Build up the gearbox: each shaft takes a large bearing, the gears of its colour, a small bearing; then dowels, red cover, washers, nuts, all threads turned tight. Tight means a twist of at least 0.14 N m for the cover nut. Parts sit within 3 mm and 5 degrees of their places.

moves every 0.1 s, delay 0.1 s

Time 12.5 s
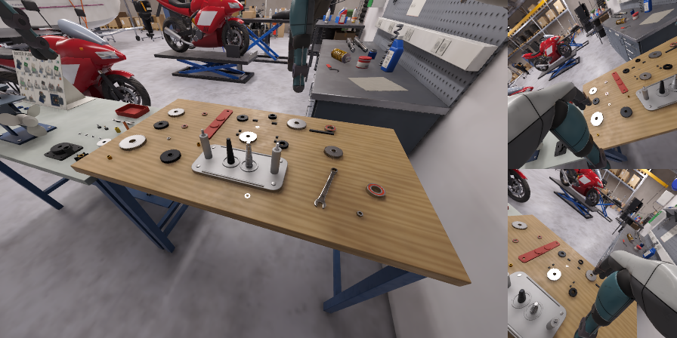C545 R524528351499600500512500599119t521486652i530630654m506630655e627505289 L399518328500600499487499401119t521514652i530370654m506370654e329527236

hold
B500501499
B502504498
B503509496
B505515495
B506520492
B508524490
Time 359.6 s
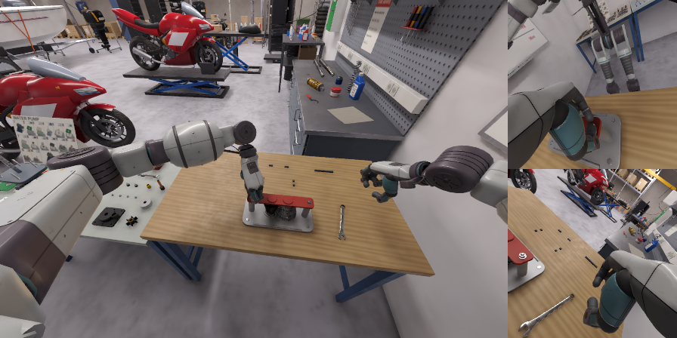C545 R607624345500600500486500599013t524534633i526582636m508554593e672555222 L499641351500600500457500590000t524457633i527428636m508445593e395580326

Lt500499499i500502499
Lt501495498i501504497m500500497
Lt501492497i501506496m500501496
Lt501491496i501507495m500500496
L500500501500495500500i502509495m500500496e495497499
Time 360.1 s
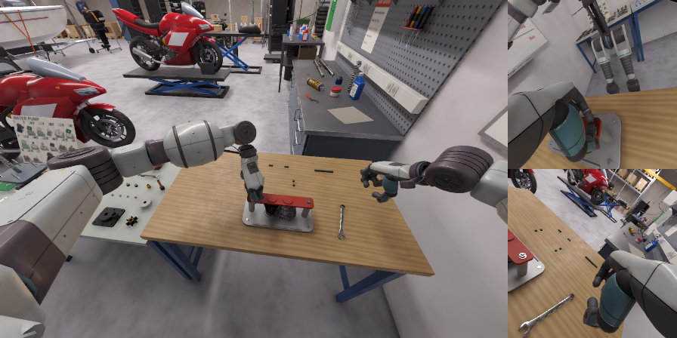C545 R607624345500600500486500599013t524534633i526582636m508554593e671555222 L499641351500600500457500590000t524458633i527430636m508445590e395580326

L500500501500476500500m500500496e479498489
L500500502501456500500t501491497m500500496
L499500503501445499500m500500496
L498500503500444499500e454497469
L498501503500449498500i501509495m500500496
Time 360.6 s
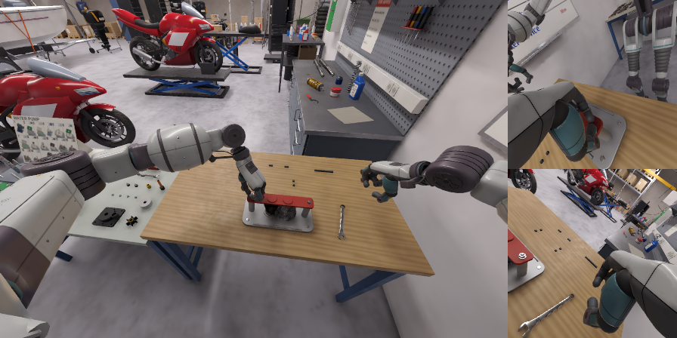C545 R607624346500600500486500599013t524534633i526582636m508554593e672555222 L500641352498600500414498551000t524457633i528429636m508445583e379579317

L499501503500454498500
L498501502501457498500t501492496m500499497
L498501502500459498500e481504481
L498501502500460499500
L497501502501460499500
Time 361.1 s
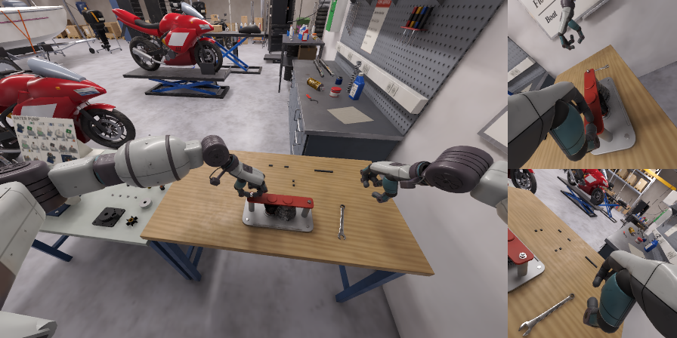C545 R607624346500600500486500599013t524534633i526582636m508554593e671555222 L499641352499600500401499484000t525457633i527429636m508445579e369578309

L497501502501460499500
L497501502501459499500
L497501501500456500500
L497501501501452500500
L497501500501448500500e532533510
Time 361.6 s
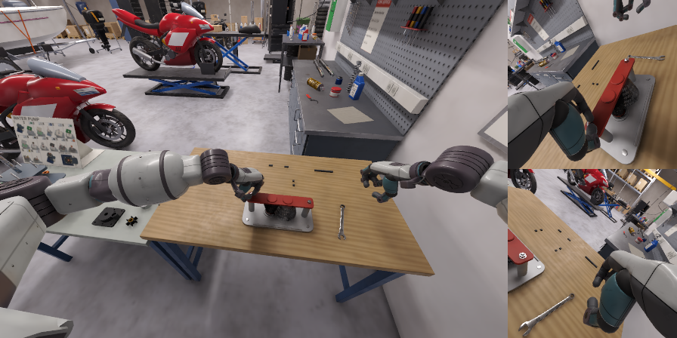C545 R607624345500600500486500599013t524534633i526582636m508554593e671555222 L499641352500600499435499424000t525457633i527429636m508444579e369587305

L498501500501445501500
L499501499500445501500
L500501499500447501500e558535517
L500501499500454502500e551519520
L500501499501472502500
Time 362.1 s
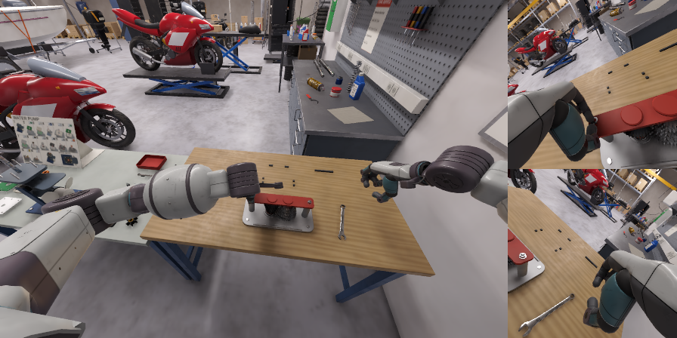C545 R607624345500600500486500599013t524534633i526582636m508554593e671555222 L498641352502600499520499402000t525457634i527430636m508444579e389604310

hold
L500501501500498502500
L500501501
hold
Lt500492496i502507496
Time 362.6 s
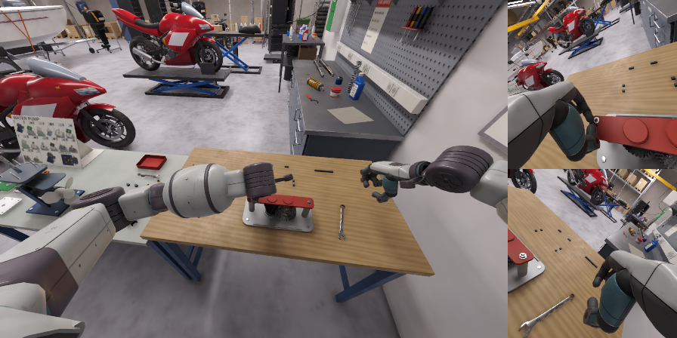C545 R607624346500600500486500599013t524534633i526582636m508554593e672555222 L498641352500600500543500410000t525457634i527430636m508444579e397606314

Lt500496498i501503498
Lt500501500i499500500
Li499499500
Lt500501500
Lt501501500i500498500
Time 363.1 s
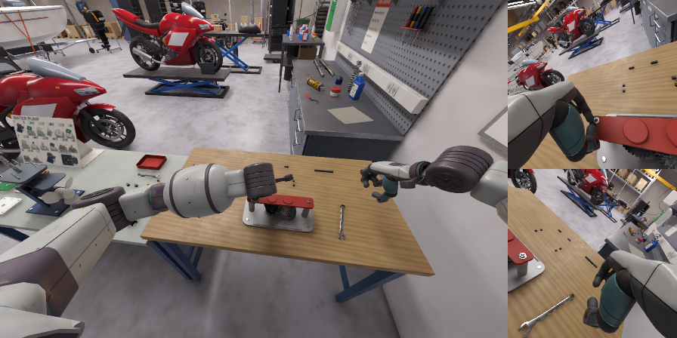C545 R607624345500600500486500599013t524534633i526582636m508554593e672555222 L498641352500600500543500410001t524458633i527430636m508444579e397606314

Lt501502500i500497500
Lt500505500i499496500
Li500496500m500500501
Lt499501500i499496500m500501506
L500500500500501500500t500498500i500498500m500500507
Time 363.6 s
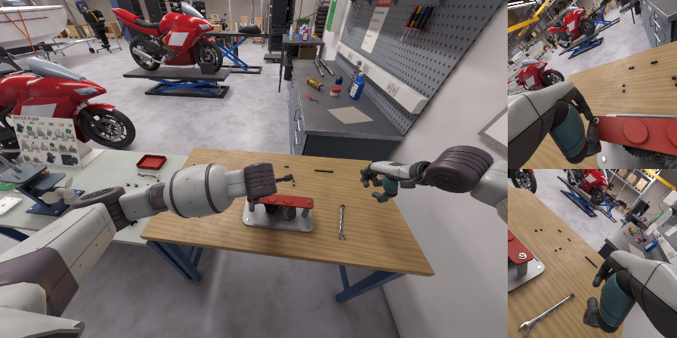C545 R607624345500600500486500599013t524534633i526582636m508554593e671555222 L498641352499600500543500410008t525463633i527425636m508445580e397606314

L501500500500516500500m500500507e482486498
L501500501500537500500t500498500m500500507
L499499502500552500500m500501506e443463486
L498500500499557499500
L499499500499556499500m500500502e448462480
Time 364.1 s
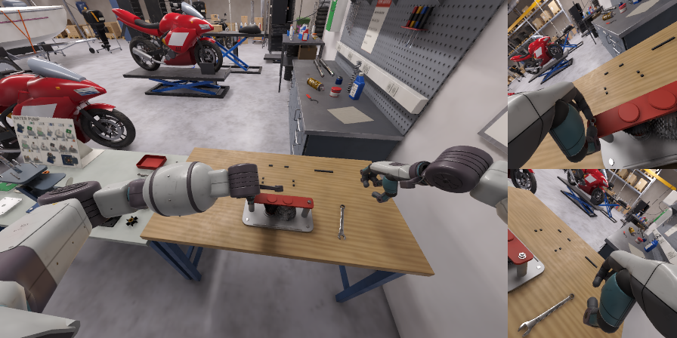C545 R607624345500600500486500599013t524534633i526582636m508554593e671555222 L498642352498600500494500400005t524460633i527423636m508446591e385598312

L501498501500554498500
L501498501500550498500
L501501501499545498500
L501499501499541498500e488474501
L500499501498539498500
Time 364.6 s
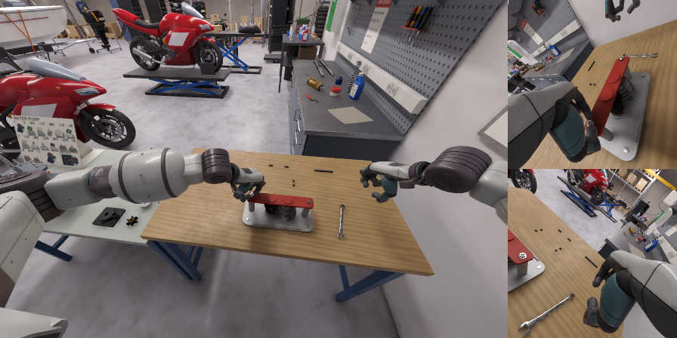C545 R607625346500600500486500599013t524534633i526582636m508554593e671555223 L499642352498600501420499440005t524460633i527423636m508446593e368582306

L501499501499538498500e500476510
L501500501499537499500
L501500500499537499500
L501500499498539500500
L501500499498541500500
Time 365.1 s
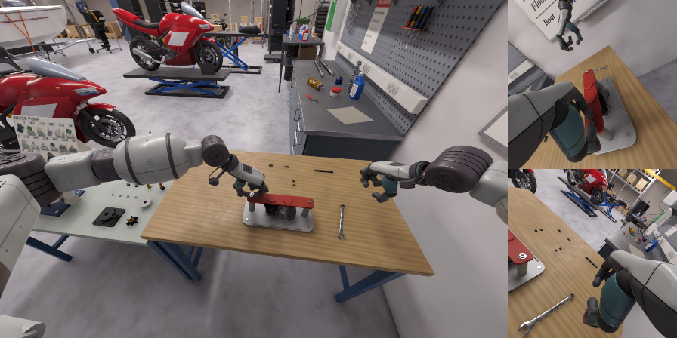C545 R607624346500600500486500599013t524534633i526582636m508554593e671555222 L499641352500600501400500500005t524460633i527423636m508446593e369573311

L501500499499545500500
L501500499499549501500
L501500498499554501500
L502499498499556501500
L501500499499544501500
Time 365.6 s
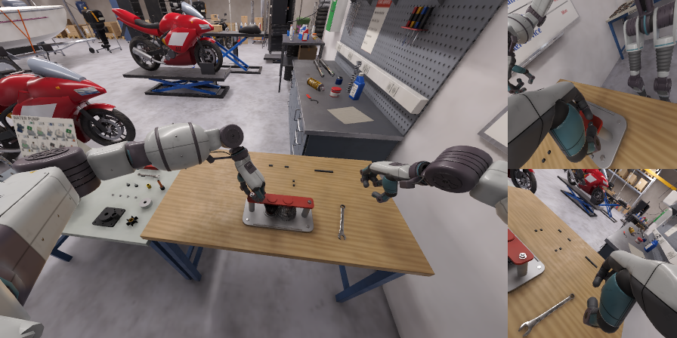C545 R607624346500600500486500599013t524534633i526582636m508554593e672555222 L499641352501600501432500573005t524460633i527423636m508446593e384576321

L501500499499523502500
hold
hold
hold
hold
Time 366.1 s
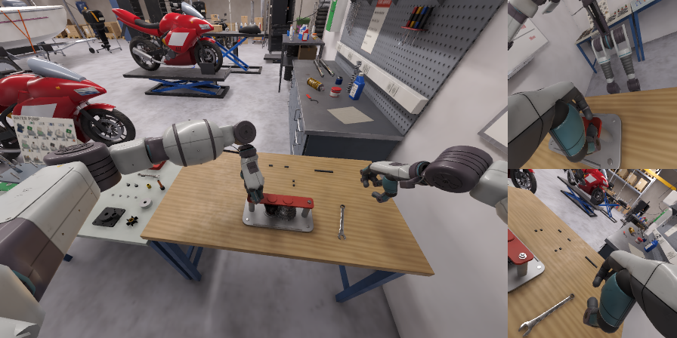C545 R607624346500600500486500599013t524534633i526582636m508554593e672555222 L499641351500600500457500590005t524460633i527423636m508446593e395577327

hold
L502500501
L502501501
Le501497502
hold
